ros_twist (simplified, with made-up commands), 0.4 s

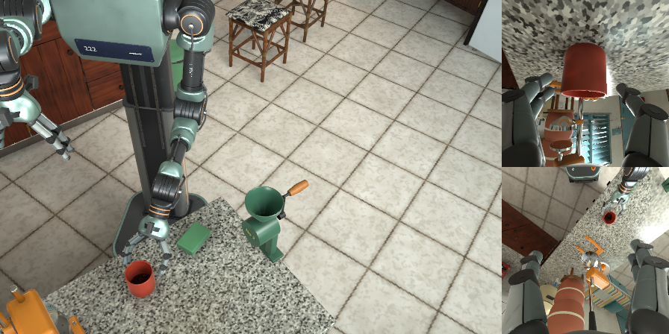R 624 2 1442, 0 0 -100, 0 100 0, 126, tips 0 -75 146, 12 74 147, -12 74 147. L 599 170 952, 71 -16 -69, 23 97 0, 95, tips 0 56 146, 12 -56 147, -12 -56 147. Camera 1259 516 2170, -67 -5 -74, -12 99 4

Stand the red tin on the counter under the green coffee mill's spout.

right_twist: {linear: {x: 0.000, y: 0.000, z: 0.001}, angular: {x: 0.00, y: 0.00, z: 0.00}}
right_gripper: {position: 0.126}
right_thumb: {thumb_x: 0.000, thumb_y: 0.000, thumb_z: 0.000}
right_index: {index_x: 0.000, index_y: 0.000, index_z: 0.000}
right_middle: {middle_x: 0.000, middle_y: 0.000, middle_z: 0.000}
left_twist: {linear: {x: 0.057, y: -0.013, z: -0.053}, angular: {x: 0.00, y: 0.00, z: 0.00}}
left_gripper: {position: 0.090}
left_thumb: {thumb_x: 0.000, thumb_y: 0.004, thumb_z: -0.003}
left_index: {index_x: 0.000, index_y: -0.006, index_z: -0.001}
left_middle: {middle_x: 0.000, middle_y: -0.006, middle_z: -0.001}
